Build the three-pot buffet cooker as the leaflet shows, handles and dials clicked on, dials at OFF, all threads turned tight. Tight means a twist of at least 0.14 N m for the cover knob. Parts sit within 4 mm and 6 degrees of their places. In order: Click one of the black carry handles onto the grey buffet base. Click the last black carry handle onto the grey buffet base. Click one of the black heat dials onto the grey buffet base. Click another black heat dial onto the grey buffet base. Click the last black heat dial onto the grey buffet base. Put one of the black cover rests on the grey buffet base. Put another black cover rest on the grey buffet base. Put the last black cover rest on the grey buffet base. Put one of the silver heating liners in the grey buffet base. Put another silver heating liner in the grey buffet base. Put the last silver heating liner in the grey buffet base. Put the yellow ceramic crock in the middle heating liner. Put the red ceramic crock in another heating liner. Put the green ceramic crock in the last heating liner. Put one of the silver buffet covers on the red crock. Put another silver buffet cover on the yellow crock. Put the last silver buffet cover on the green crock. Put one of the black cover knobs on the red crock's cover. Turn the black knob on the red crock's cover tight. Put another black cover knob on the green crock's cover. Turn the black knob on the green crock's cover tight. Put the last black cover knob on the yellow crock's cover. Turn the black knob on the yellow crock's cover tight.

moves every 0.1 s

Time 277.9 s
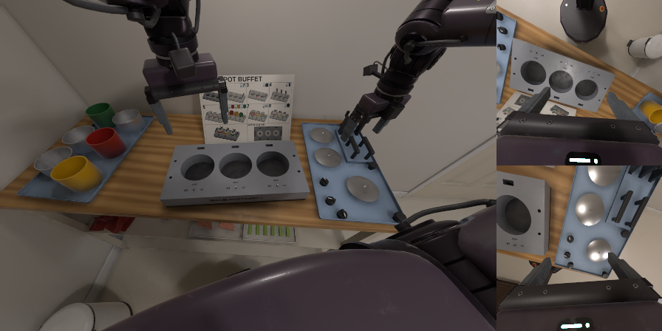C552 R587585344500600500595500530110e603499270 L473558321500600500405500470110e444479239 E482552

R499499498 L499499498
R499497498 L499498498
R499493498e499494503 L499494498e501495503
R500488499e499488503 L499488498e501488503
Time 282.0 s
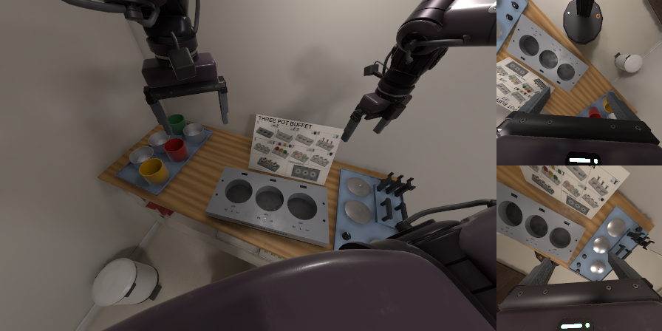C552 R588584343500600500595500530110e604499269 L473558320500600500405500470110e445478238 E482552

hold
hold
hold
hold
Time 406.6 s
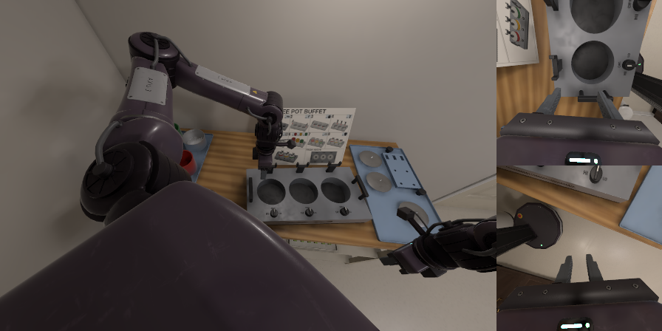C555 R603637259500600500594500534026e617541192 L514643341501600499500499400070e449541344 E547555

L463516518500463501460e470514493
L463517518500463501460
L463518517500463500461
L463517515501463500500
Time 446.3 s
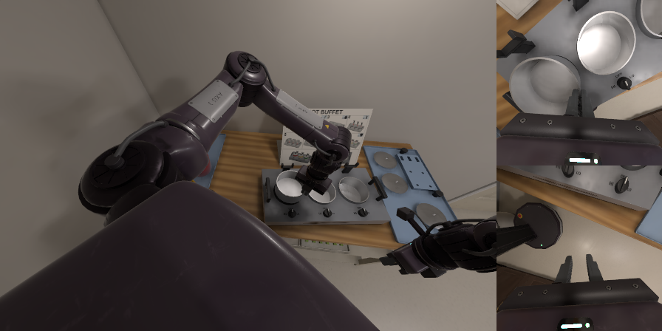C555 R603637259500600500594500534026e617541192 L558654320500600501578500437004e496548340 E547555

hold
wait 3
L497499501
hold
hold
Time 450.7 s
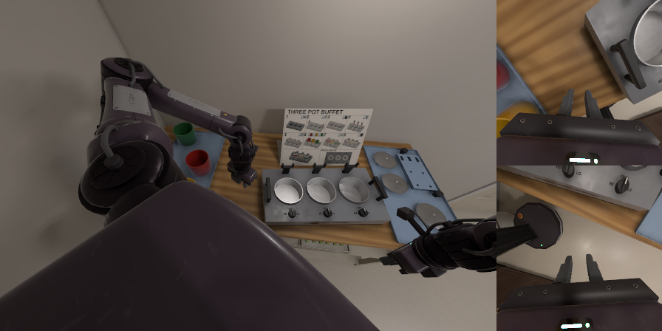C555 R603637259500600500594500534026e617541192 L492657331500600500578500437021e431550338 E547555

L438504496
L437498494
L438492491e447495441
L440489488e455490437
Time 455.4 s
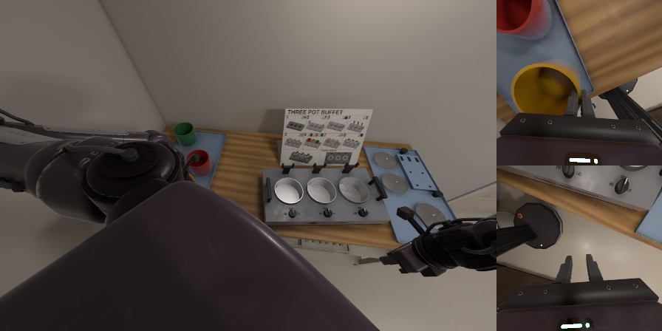C555 R604638259500600500594500534026e618542193 L441659321500600499578499437005e393541288 E547555

L500498499
hold
L505498497
L514498495
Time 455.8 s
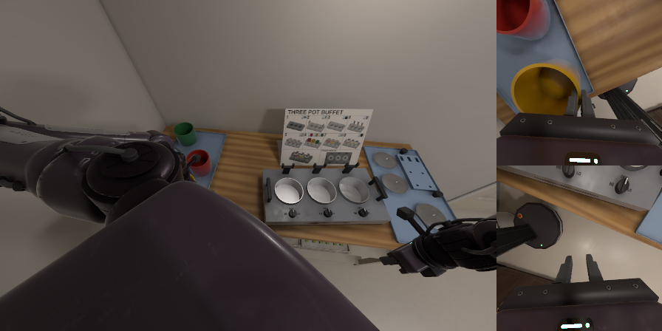C555 R604637259500600500594500534026e618542192 L443659321500600499578499437005e393542289 E547555

L527497493
L541496490501501501500e510514534
L552494488e518518547
Re499499501 L558491488e529516559
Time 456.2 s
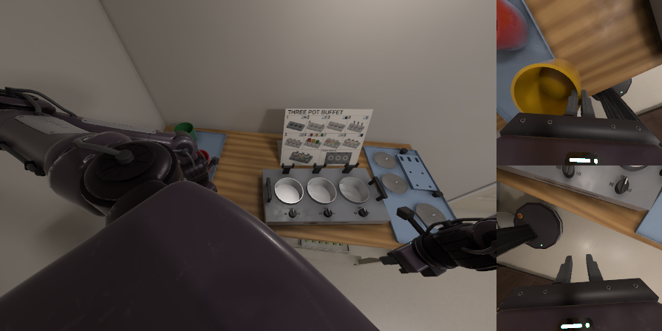C555 R604638260500600500594500534026e618542193 L462657317500600500577500437005e398547303 E547555

L560487489e542514567
L560483489e555510566
L559479490e564504560
L558476492e570499552
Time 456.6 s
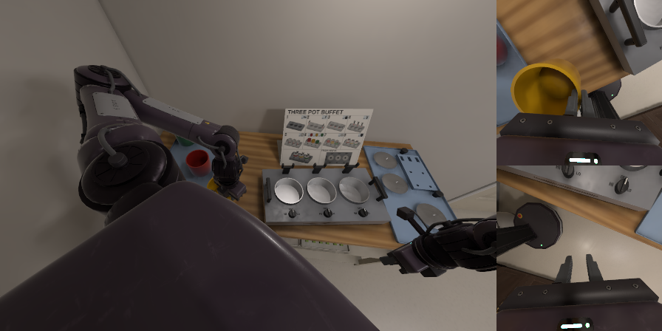C556 R603638259500600500594500534026e617542192 L488650312499600500577500436005e420551331 E547555

L558475491e571496541
L557472495e568489528
Re500502501 L556470496e565484521
L556471497500501500500e565472512
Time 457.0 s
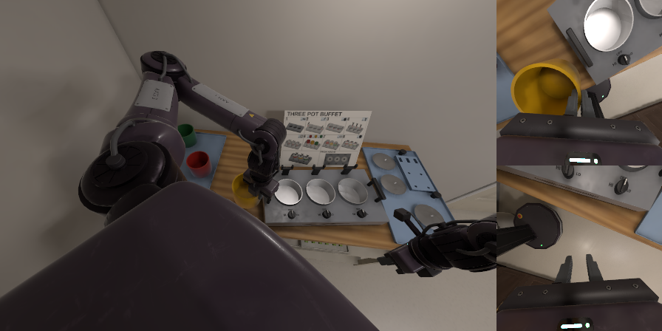C555 R603639259500600500594500534026e617542192 L514640311499600500577500437005e450548345 E547555

Re499504500 L556472500501501500500e562466504
L558473501e559464496
L559481501e558473491
L561489504e556487488
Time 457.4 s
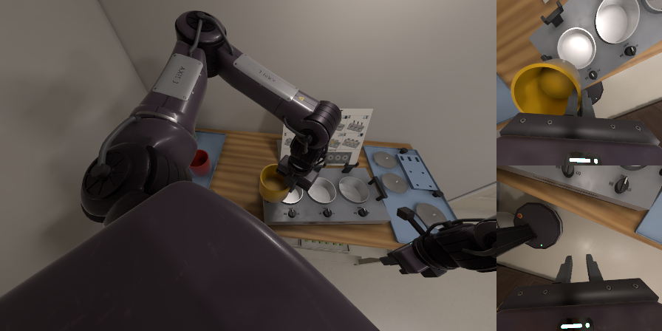C555 R603637259500600500594500534026e617541192 L540629312499600500577501436005e476533344 E547555

L561497506e553497486
L559505507501501500500e551506484
L558512508e551510480
L557516509e550513476
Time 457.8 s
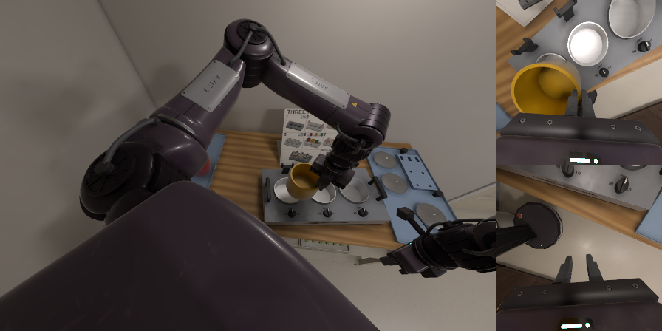C555 R603637259500600500594500534026e617541192 L567633315499600500576501435005e499535337 E547555

L554518510e548517472
L549518511e544517469
L541516511e538520469
L532516510
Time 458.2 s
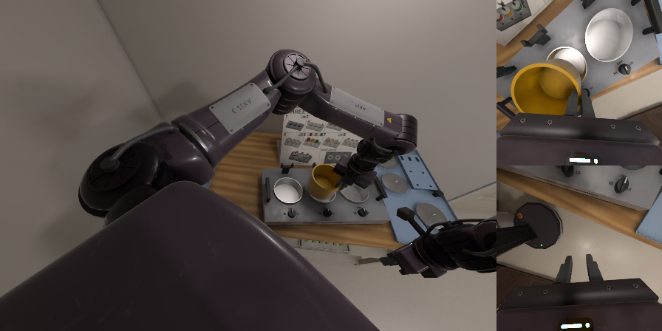C555 R602637259500600500594500535026e616541192 L588641319499600500576500435005e517542324 E547555

L520516507
L509513505
L501509503
hold
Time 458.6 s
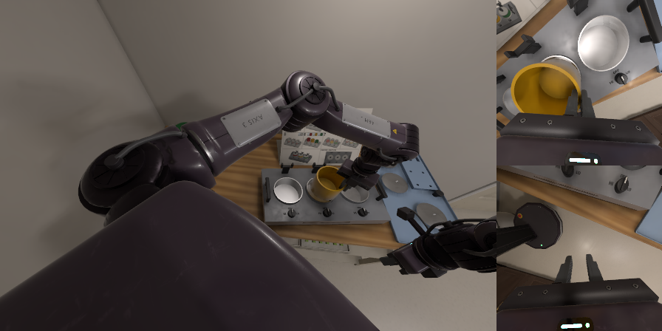C555 R602637259500600500594500534026e616541192 L594647321500600500576500435005e524548317 E547555

hold
hold
hold
hold
hold
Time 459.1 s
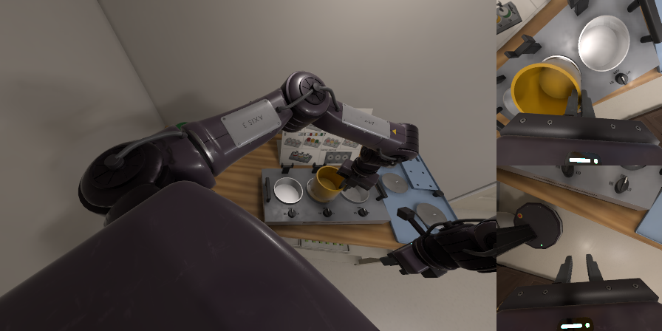C555 R602637259500600500594500534026e616541192 L594647321500600501576500435005e524548317 E547555

L495498501
L494498502
hold
hold
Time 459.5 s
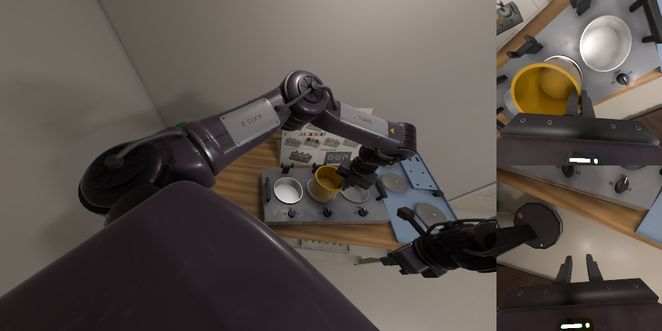C555 R602637259500600500594500534026e616541192 L593647321500600501576500435005e523548318 E547555

hold
L497502499
L497507499
L497507500
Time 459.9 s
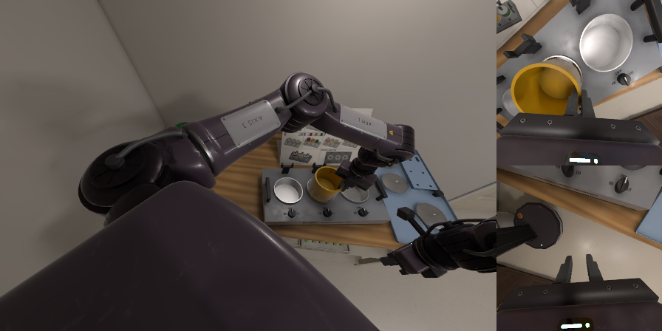C555 R602637259500600500594500534026e616541192 L593649321500600500576500435005e523549318 E547555

L497505501
L497504500
L497504499
hold
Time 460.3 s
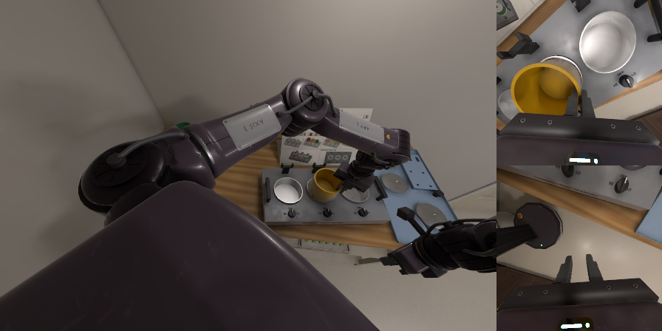C555 R602637259500600500594500534026e616541192 L593652321500600501576500435005e524551317 E547555

hold
L497497500
hold
L497499500
L497505500
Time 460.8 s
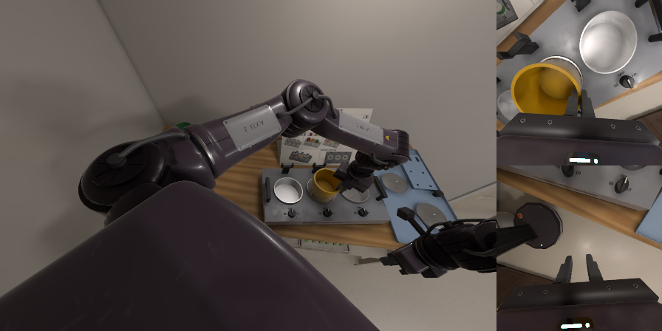C555 R602637259500600500594500534026e616541192 L593653321500600501576500435005e524552317 E547555

L497513500
L497518499
L497519499
L496515500
